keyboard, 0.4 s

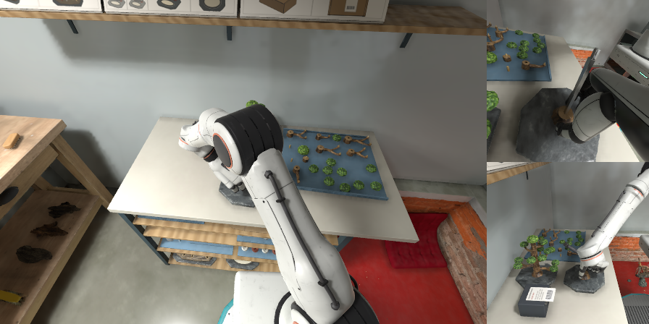R 7 737 538, 24 94 24, 78 -4 -63, 28, tips 22 32 177, 22 101 178, 9 62 104, -14 57 93, -30 56 85. Base. Camera 786, 0 76 65, 100 0 0

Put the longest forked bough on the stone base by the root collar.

> d1 x1 middle -1 -1 1
